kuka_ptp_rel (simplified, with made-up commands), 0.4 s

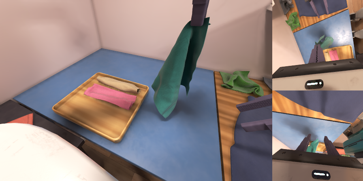R joints 98 51 -84 96 126 -77 -52, 457 -116 136, -7 61 -79, -99 -12 0, 60. L joints 152 20 -113 79 134 -88 140, 459 82 352, 32 -10 -94, -95 3 -32, 2. Torso joints 202. Base. Head 32 42. Camera 141 44 398, 63 39 -67, 53 -85 0

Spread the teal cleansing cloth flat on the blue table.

L: GRIP(3.1)
